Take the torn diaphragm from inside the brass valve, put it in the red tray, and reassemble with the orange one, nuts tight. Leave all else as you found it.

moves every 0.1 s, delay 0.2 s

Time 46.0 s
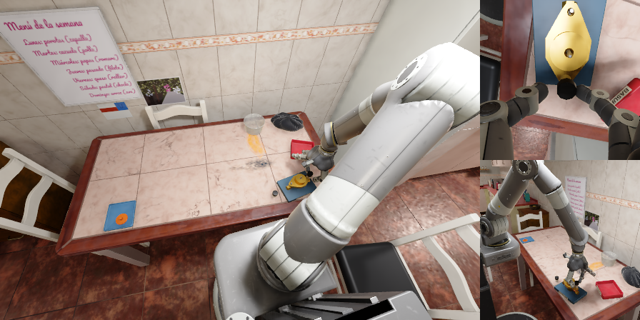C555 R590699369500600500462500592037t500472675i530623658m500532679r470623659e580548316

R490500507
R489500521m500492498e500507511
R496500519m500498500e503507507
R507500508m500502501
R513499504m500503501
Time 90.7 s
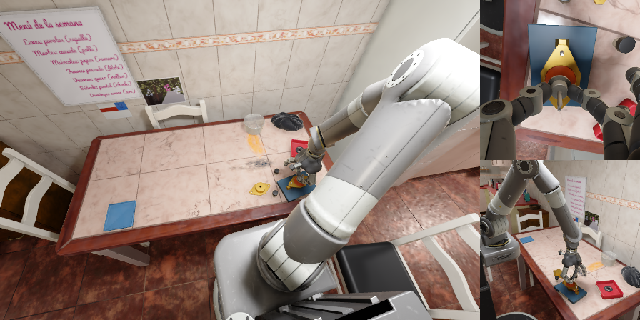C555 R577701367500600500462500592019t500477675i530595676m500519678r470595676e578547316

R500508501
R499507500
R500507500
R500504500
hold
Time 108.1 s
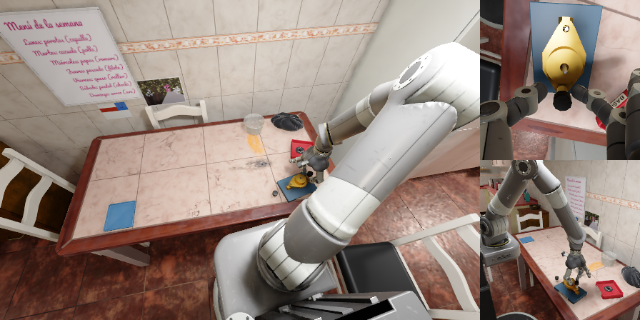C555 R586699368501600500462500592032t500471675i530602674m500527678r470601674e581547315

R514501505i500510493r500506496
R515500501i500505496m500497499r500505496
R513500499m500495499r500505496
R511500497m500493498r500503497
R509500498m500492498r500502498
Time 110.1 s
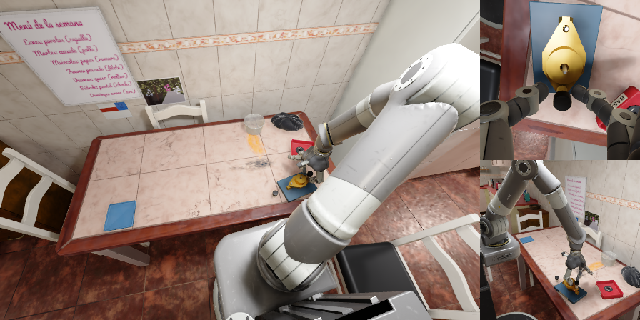C555 R586700368501600500462500592031t500473675i530619662m500527678r470619662e581548315

R513500505
R514500501t500498501i500501499
R513500499m500495499
R512500497
R509500498m500493499
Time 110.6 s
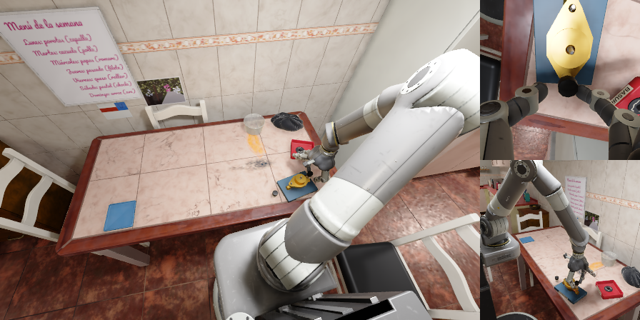C555 R592699370500600500461500592037t500471676i530624658m500532679r470622659e585549314

R499500515m500492498
R489500531
R488501522i500501499m500499500r500502498
R492500501m500502501
R491499490m500503501r500503497
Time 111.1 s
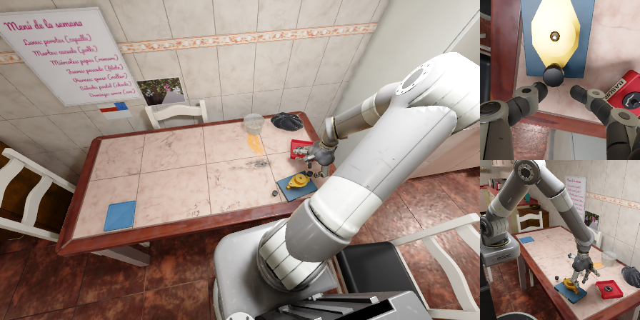C555 R592700377500600500462500592030t500470676i530624658m500524677r470622659e586552316

R488500490
R485500495t500502499
R484501497
R485501500t500506499
R487500501t500507498
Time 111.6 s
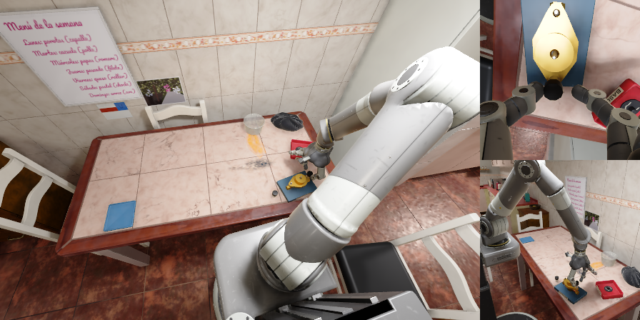C555 R587700374501600500462500592037t500466677i530624657m500527678r470622659e582550317

R496500495t500508498
R507500489
R514499492t500505499
R515499501t500500501
R509500504t500498501
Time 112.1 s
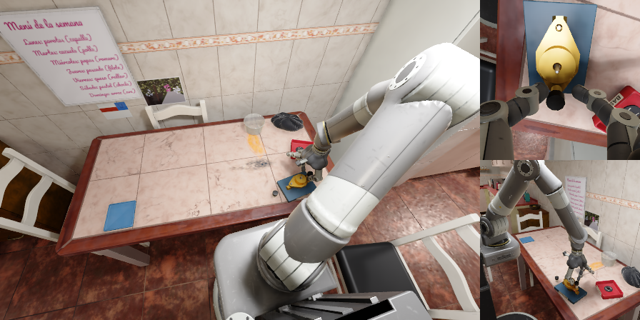C555 R585700371501600500462500592031t500473675i530624657m500527678r470622659e581548317

R503501501t500497501
hold
hold
R500500506
R498500510
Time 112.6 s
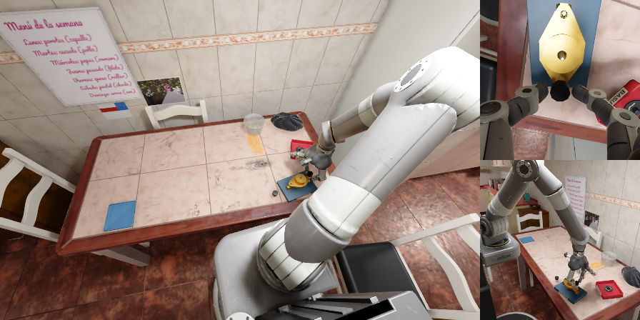C555 R589700372500600500462500592032t500471676i530624657m500527678r470622659e583549316

R493500506
R488500501
R485500501t500504499e498499501
R487500501t500505499e498499500
R498500489t500506499
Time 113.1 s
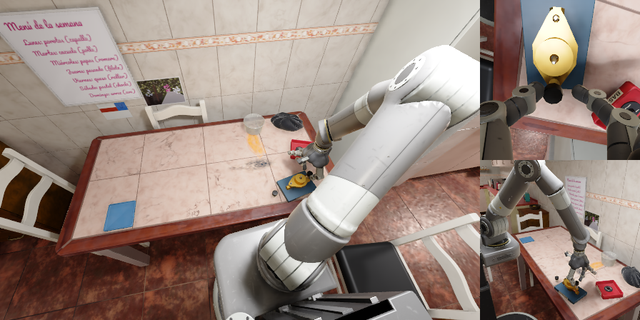C555 R585700373500600500462501592037t500467677i530624657m500527678r470622659e581549318

R508500479t500507498
R512500485t500503499
R511500499t500500499
R511500505t500498501
R513500504
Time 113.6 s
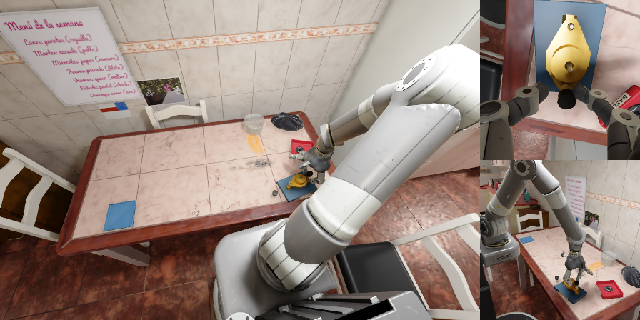C555 R587700368500600500461500592033t500472675i530624657m500529679r470622659e582548314

R514500502m500496499
R513501499
R512500497m500493498
R509500498
R499500515m500492498
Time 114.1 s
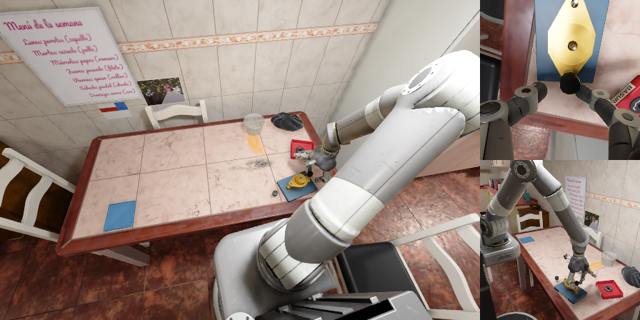C555 R593700369500600500461500592038t500470676i530624657m500531679r470622659e585549313

R489500531
R488500522m500499500
R492500501500500500500m500502501
R492499490m500503501
R488500490t500501499
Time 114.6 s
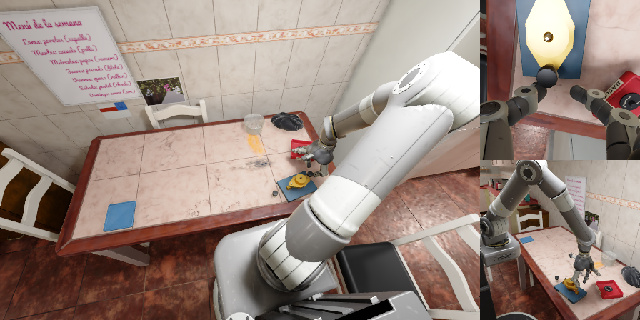C555 R592700377501600500462501592031t500469676i530624657m500524677r470622659e585552317

R485500494t500502499
R484500497t500504499
R485500500
R488500500t500507498
R498500490t500508498
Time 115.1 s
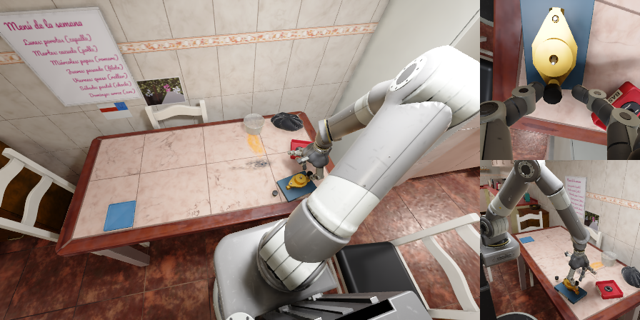C555 R585700374500600500462500592037t500466677i530624657m500527678r470622659e582550317

R509500479
R513500484t500503499
R511500498t500499500
R511500506t500498501
R513500505
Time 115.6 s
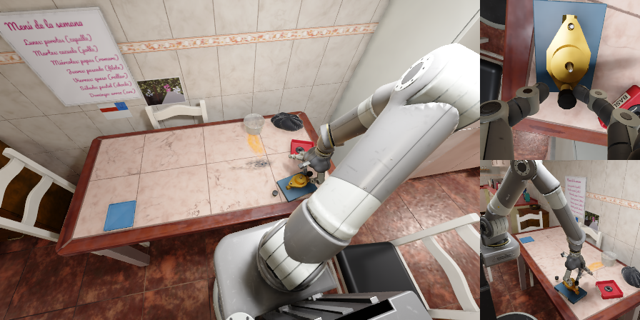C555 R587700368500600500462500592032t500473675i530624657m500529678r470622659e582548315

R514500502t500498501m500497499e510505497
R514501499m500495499
R512500497
R508500498m500493498
R498500515m500493498
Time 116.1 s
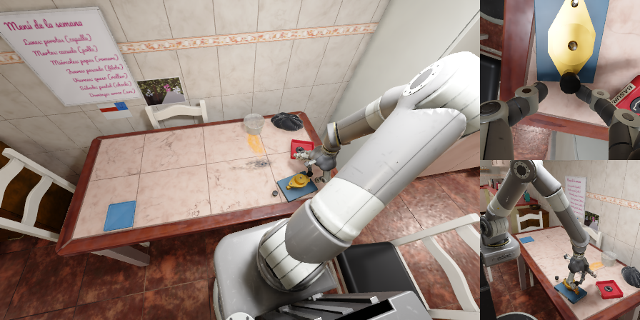C555 R594700370500600500462500592037t500471676i530624657m500531679r470622659e586550313

R490500531m500494498
R489500522m500499500
R492500501m500502501
R491499490
R487500490m500502501
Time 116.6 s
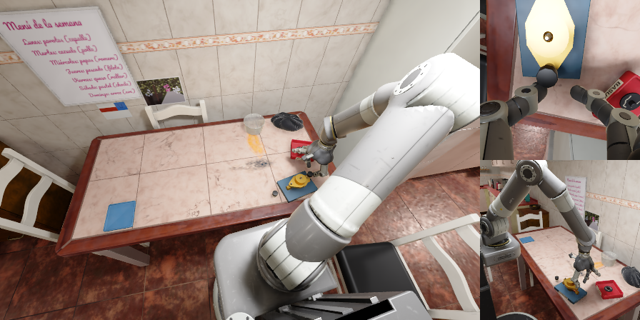C555 R592700377500600500462501592031t500470676i530624657m500525677r470622659e585552317

R485500494
R484500496t500503499
R484500500t500505499
R486500501t500506498
R496500495t500507498
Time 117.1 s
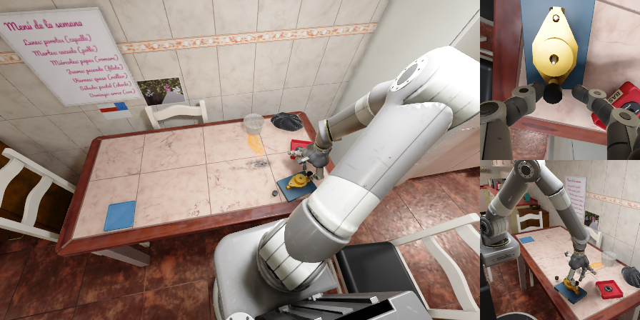C555 R585700373500600500462500592037t500466677i530624657m500527678r470622659e582550317

R506500489t500507498
R514500492t500505499
R515500501t500500501
R510500504t500498501
hold
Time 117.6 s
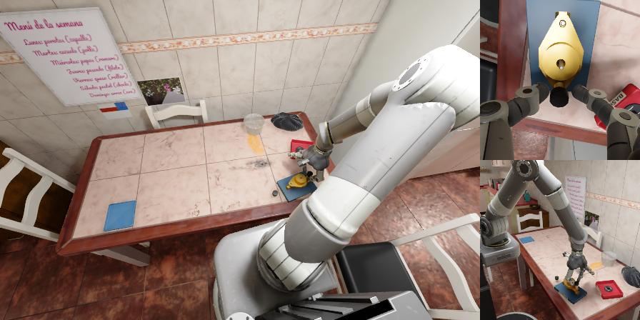C555 R587700371500600500462500592030t500473675i530624657m500527678r470622659e582549316

hold
hold
R500500500500484500500
R500500500500467500500
R500500500500462500500
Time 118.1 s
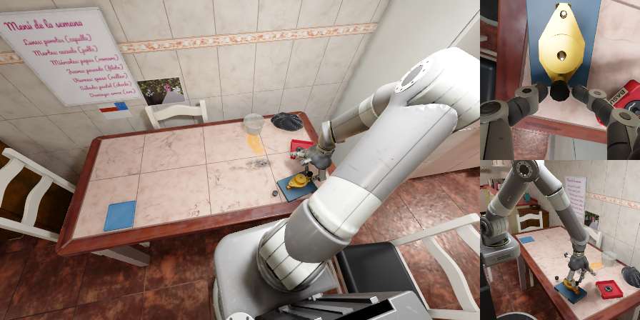C555 R589700372500600500458500591032t500471676i530624657m500527678r470622659e583549315

R500500500500465500500t500504500m500495500r500503498e513505492
R500500500500478500500t500505500
R500500500500492500500t500505500m500495500
Rt500505500m500494500
R500500500500503500500t500504499m500493498
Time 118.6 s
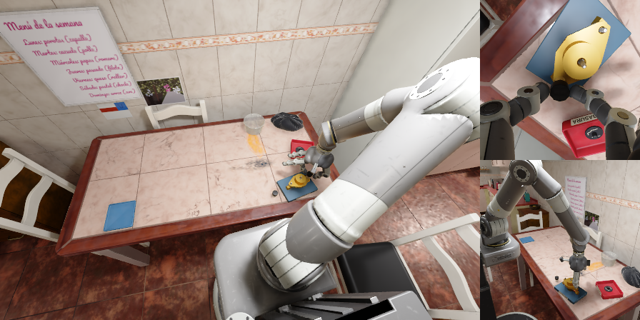C555 R588700372500600500416500554026t500474676i530624657m500524678r470624658e589552312

R500500500500519500500t500512495i500495504m500481492r500494505
R500500500500537500500t500520491i500493506m500469485r500493506
R500500500500544500500t500522490i500493506m500466483r500492506
R500499500500545500500t500522491i500492506m500466484r500492506
R500499500500545500500i500492506r500492506
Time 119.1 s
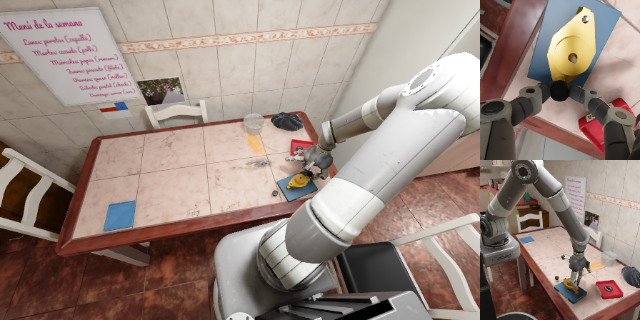C555 R589700371500600500442500582021t500476675i530620661m500521678r470619661e586551314

R500499500500544500500i500492506r500492505e488496506
R500499500500545500500i500492505r500492505
R500499500500542500500i500492505r500492505
R499499500500526500500i500492505r500492505
Ri500492504r500492505
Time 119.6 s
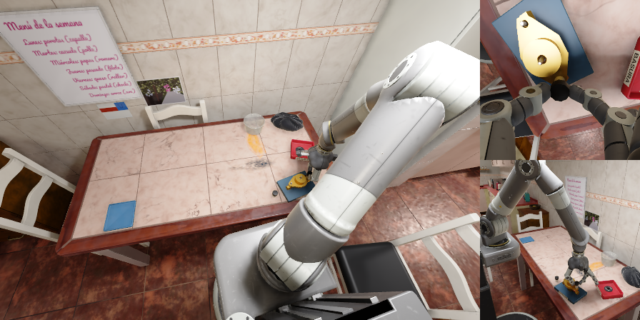C555 R589700372500600500524500597021t500477675i530608670m500521678r470608669e579548318

Ri500494503r500491504
hold
Ri500496502r500495502
hold
R500498500
Ri500497501
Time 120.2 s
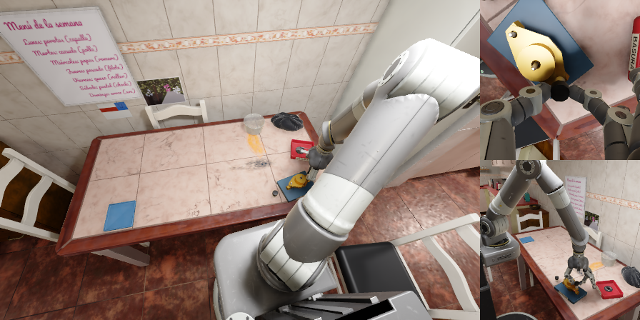C555 R589700372500600500537500593021t500477675i530598675m500521678r470595676e577548319

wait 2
Rt500511496i500501500m500482493
R500498500500500500500t500501500m500499500
Rt500498500m500501500
R500498500t500498500m500502500
R499493500t500497499m500503499
R497487499499499500500t500496500i500508496m500505500r500509496
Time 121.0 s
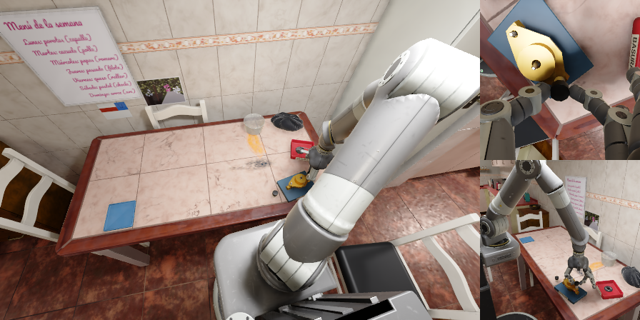C555 R589700372500600500536500593024t500475676i530596676m500523678r470594676e577548319

R488485494499495500500t500495500i500516491r500519490
R478487490500491500500t500497500i500517490r500520489
R468493486500487500500i500516490r500516489
R463498484500484500500i500513490r500512491
R461500484500483500500i500511491r500509492e487491495
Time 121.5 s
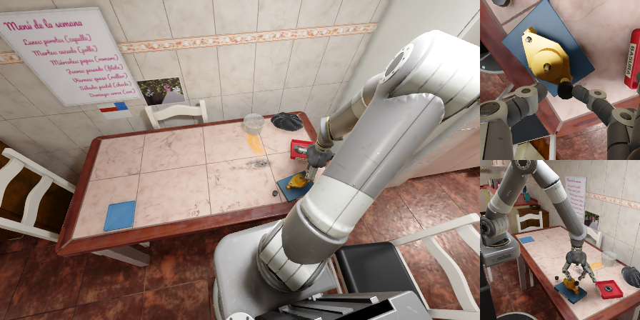C555 R583694369500600500530500596034t500470676i530609669m500527678r470610668e573543315

R461500484500483500500r500507494e487492496
R462500483499483500500e486493497
R461502484499483500500i500502498
R463511485500485501500r500505496
R468521487500486501500i500501499
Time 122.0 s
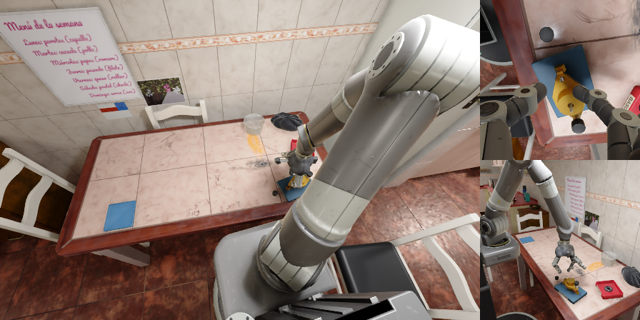C555 R562693360501600500497500600035t500470675i530623658m500528678r470621660e564538312

R479530491500491500500
R489535495500496500500r500501499
R496529498
R500518500
R500508500500500500500
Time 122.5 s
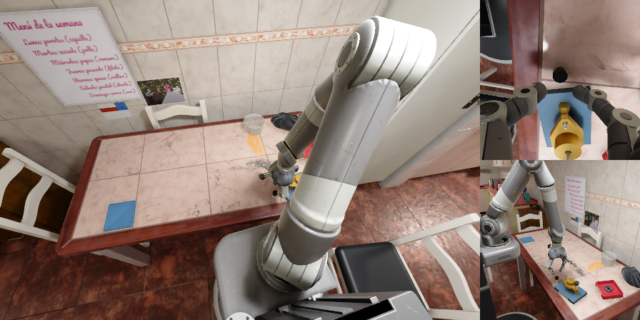C555 R548706354500600500476500597035t500470675i530624657m500528678r470625657e556543325

hold
hold
hold
R500504500
R500508500500501500500
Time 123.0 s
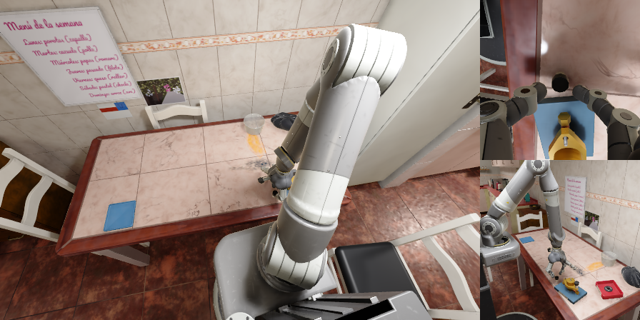C555 R548711354500600500476500597035t500470675i530624657m500528678r470625657e554546330

R500510501
R501510500
R500510500
R500509500t500503501m500495500
R500505501500499500500t500504501
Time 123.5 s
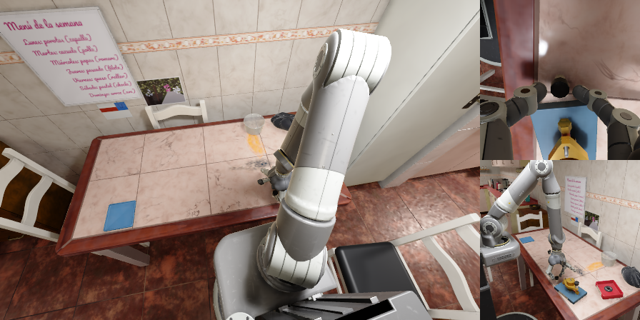C555 R548716354500600500477500597035t500470675i530624657m500528678r470625657e553549334

R500501500m500494500
R500499499500499500500t500505500m500494500
Rt500506500m500494500
R500500500t500502499m500498499
Rt500506498i500497503m500491496r500497503
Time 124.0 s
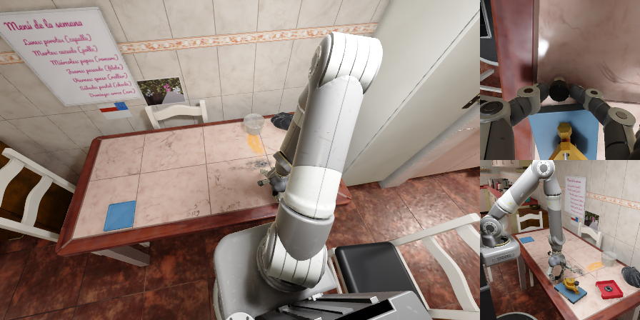C555 R548717354500600500476500597025t500474676i530624657m500522679r470625657e551551337

Rt500511496i500493506m500483493r500493506
Rt500514495i500493506m500478491r500493506
R500498500i500492506m500480492r500492506
R500492500t500514495i500492506m500479492r500492506
R500484500i500492506r500492506
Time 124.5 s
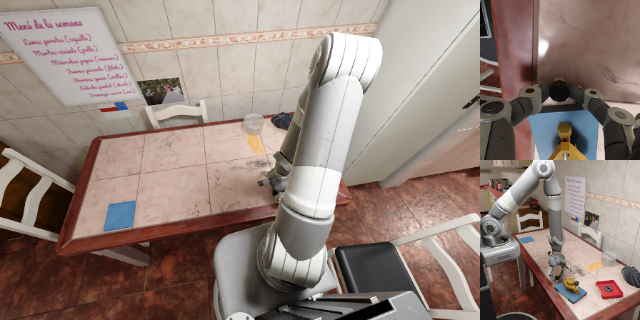C555 R548717354500600500476500597022t500475676i530618662m500521678r470619662e551551337

R500471500i500492505r500492505
R501461500500499500500i500492505r500492505
R504456501500495500500i500492505r500492505
R507459503500490500500i500492505r500492505
R510474504500486501500i500492504r500493504
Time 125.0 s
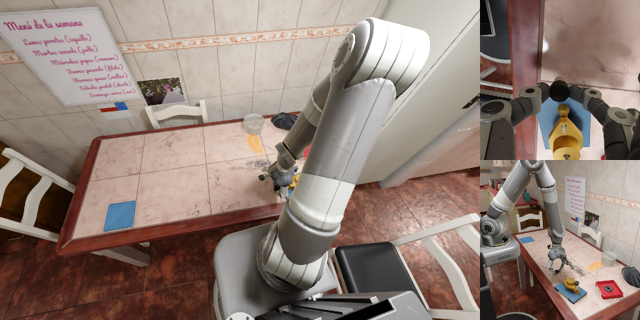C555 R548703355501600500474500597022t500475676i530607670m500521678r470607670e556542324

R512489505499483501500
R513497507499482500500
R512500506500482500500i500496501r500498501
R512500505500483500500e517505498
R513500505500483500500e517505498
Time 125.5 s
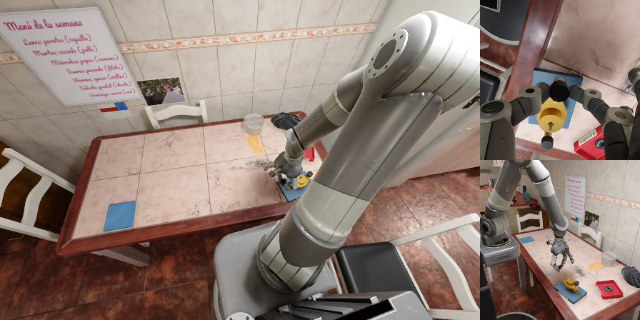C555 R554693357500600500447500585022t500475676i530597675m500521678r470599675e563537311

R513500505500483500500
R512500506500483500500
R512500505500483500500
R512500505500482500500
R512500505500484500500
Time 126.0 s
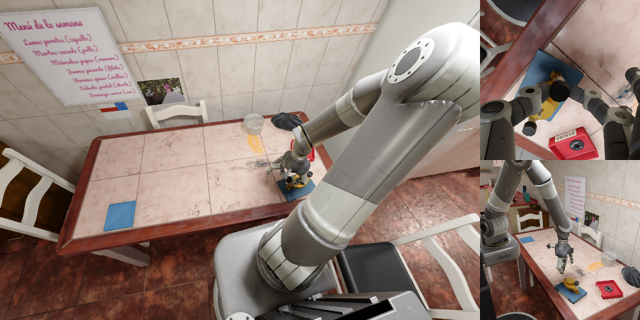C555 R561693360500600500422500562022t500475676i530594676m500521678r470598675e572540310

R510501504500486500500
R507505503500490500500
R504508501500495499500
R501506501500498499500
hold
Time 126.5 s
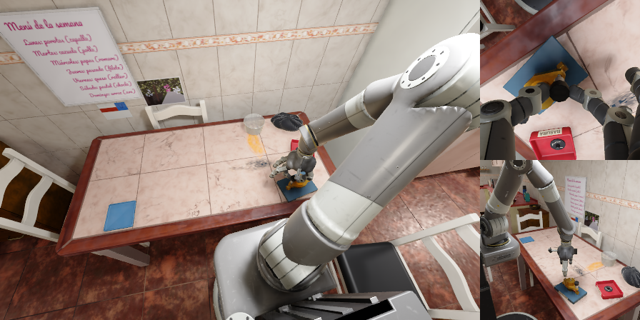C555 R566695362500600500408500540022t500475676i530594676m500521678r470598675e577542309

R500499500501500500500
hold
hold
R500503500
R500506500
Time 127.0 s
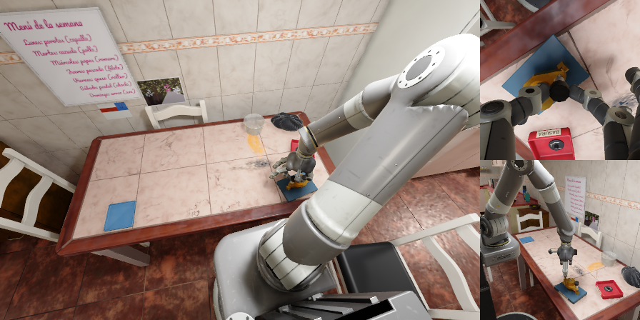C555 R566696362500600500408500539022t500475676i530594676m500521678r470598675e578543311

R500507500
R499507500
R499506500
R500506500
hold
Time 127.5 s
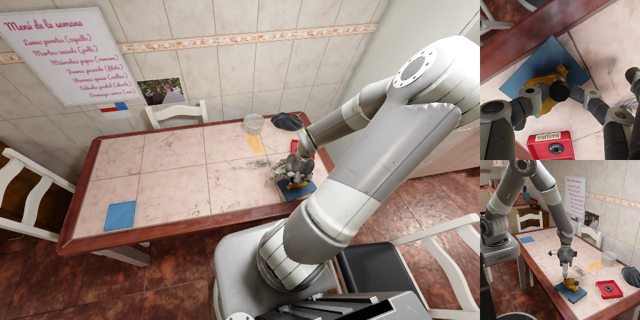C555 R566699362500600500408500539022t500475676i530594676m500521678r470598675e578545313

hold
R500501500500521500500
R500501500500543500500
R500500500500550500500e487497505
R500500500500547500500
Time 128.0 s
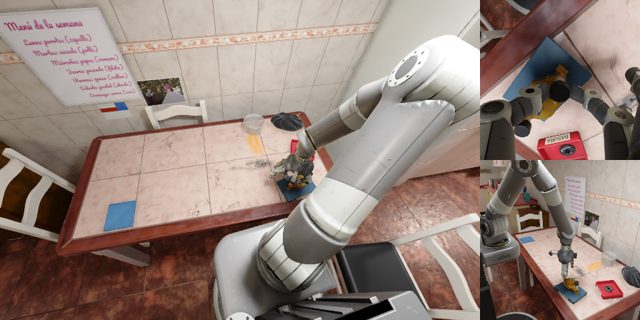C555 R566700363500600500419500558022t500476676i530594676m500521678r470598675e577545315

R500498500500530500500
R499497500
R499497500
hold
hold
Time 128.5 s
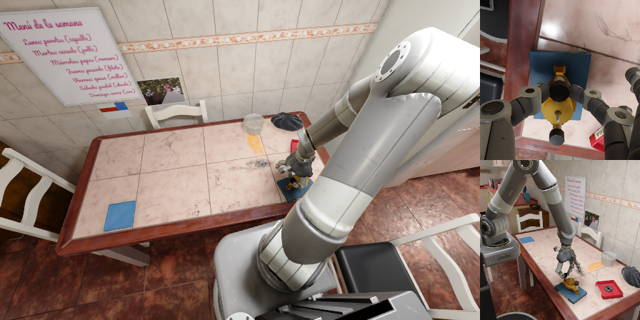C555 R566700362500600500462500592022t500475676i530594676m500521678r470598675e572543316

R500498499t500507498m500489497
R500498499500499500500t500501500m500500501
R500498499t500498500m500501500
R500499498t500497499m500502499
R501500494t500496500m500503499
R502500491500501500500i500502499m500503499r500502499
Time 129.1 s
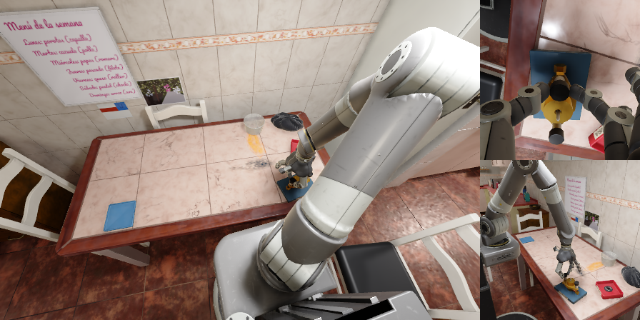C555 R566699362500600500461500592026t500474676i530594676m500523679r470598675e572543316

R506500494t500498500i500504498m500502499r500503498
R511501498
R513501499m500496499r500502499
R511500500m500494498
R502500512m500493498
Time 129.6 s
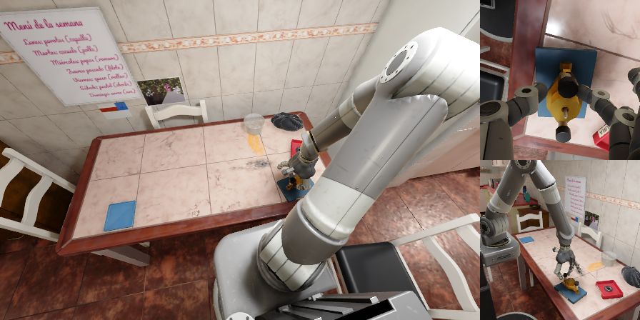C555 R570699360500600501461500592038t500471676i530597674m500532679r470601674e573543314

R493500523m500493498
R489500516499500500500i500508496m500498500r500507496
R489500501i500513493m500501501r500515491
R488500493i500513492r500514490
R485500494i500511493r500510493
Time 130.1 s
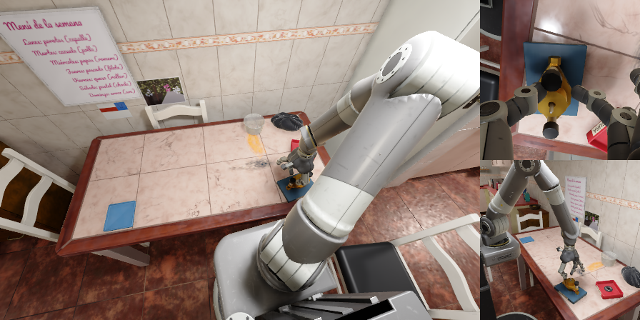C555 R568700366500600499462501592033t500469676i530601672m500526677r470605672e573545317

R484500498t500503499i500508495
R486500501t500505499
R487500504t500506499
R491500503t500507499
R502500487t500507499
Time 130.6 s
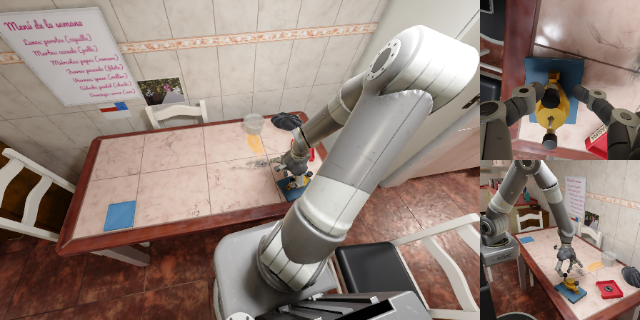C555 R561699364500600499462501592037t500467676i530616663m500527678r470618663e569543318

R513500471t500506499
R514500479t500501500i500502499r500501499
R509500498t500498500i500505496r500504496
R508501508i500505496r500505496
R511500508
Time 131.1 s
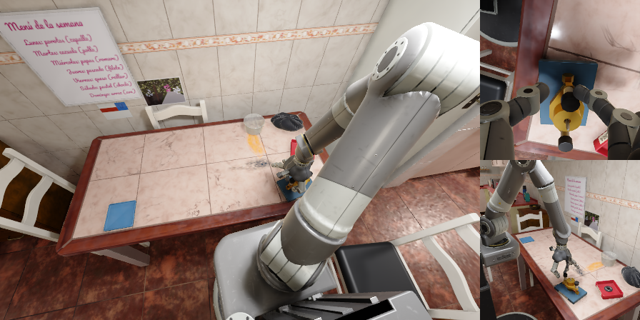C555 R564699357500600500461500592032t500473676i530618663m500529678r470618663e569541316

R513500505m500497499
R514500503m500494499
R513500500
R511500500m500492498
R502500512m500491498
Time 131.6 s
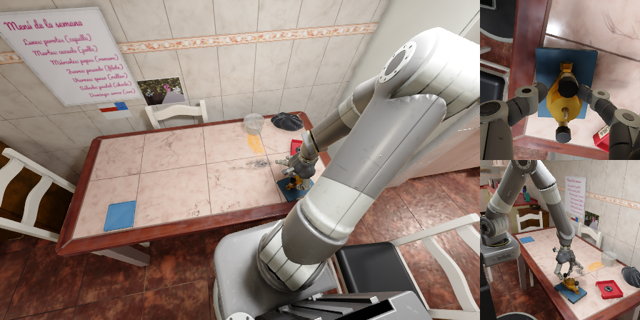C555 R570700360500600500461500592038t500471676i530622659m500532679r470623659e573543315

R493500523m500492498e502508511
R489500516i500501499m500498500
R489500500i500502498m500502501r500501499
R488500493m500503501
R485500495
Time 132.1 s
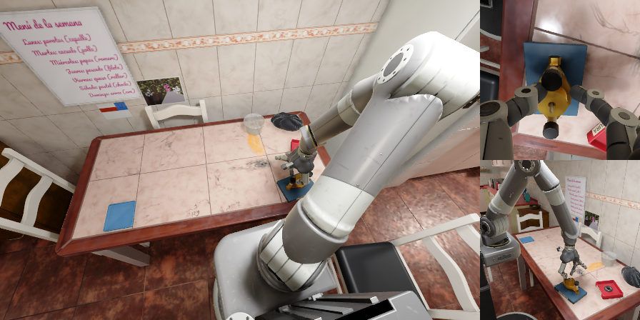C555 R568700366500600499462501592031t500470676i530622659m500524677r470623659e574545317

R484500498m500502500r500502498
R485500501
R486500504t500505499r500503497
R490500503t500506499
R503500487
